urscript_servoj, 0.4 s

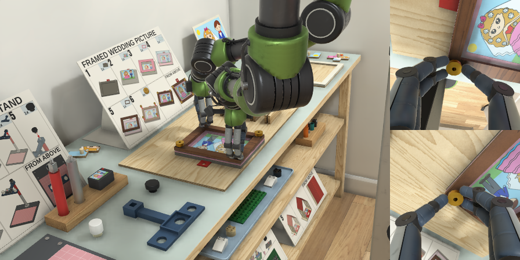R joints -2 3 73 -35 -52 -119, 515 -252 54, 0 1 -100, -73 68 1, 18, tips 0 -19 145, 12 16 146, -12 17 146. L joints -48 -1 78 30 -47 130, 331 -113 54, 0 0 -100, 13 -99 -1, 19, tips 0 18 145, 12 -18 147, -12 -18 146. Torso joints 745. Base. Camera -178 919 684, 47 -76 -44, -87 -49 -8
servoj([-0.0396, 0.0558, 1.2813, -0.6072, -0.9017, -2.0736]) # right
rq_move(218) # right
set_thumb([0.000, -0.019, 0.145]) # right
set_index([0.012, 0.016, 0.146]) # right
set_middle([-0.012, 0.017, 0.146]) # right
servoj([-0.8307, -0.0149, 1.3606, 0.5243, -0.8188, 2.2757]) # left
rq_move(217) # left
set_thumb([0.000, 0.018, 0.145]) # left
set_index([0.012, -0.018, 0.147]) # left
set_middle([-0.012, -0.018, 0.146]) # left
set_torso([0.745])
set_base([0.000, 0.000, 0.0000])

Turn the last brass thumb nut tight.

servoj([-0.0866, 0.2554, 1.0198, -0.6719, -1.5053, -1.1803]) # right
rq_move(251) # right
set_thumb([0.000, -0.011, 0.143]) # right
set_index([0.012, 0.011, 0.145]) # right
set_middle([-0.012, 0.014, 0.145]) # right
servoj([-0.7595, 0.1589, 1.1501, 0.7031, -1.4391, 1.3163]) # left
rq_move(251) # left
set_thumb([0.000, 0.009, 0.142]) # left
set_index([0.012, -0.013, 0.145]) # left
set_middle([-0.012, -0.013, 0.145]) # left
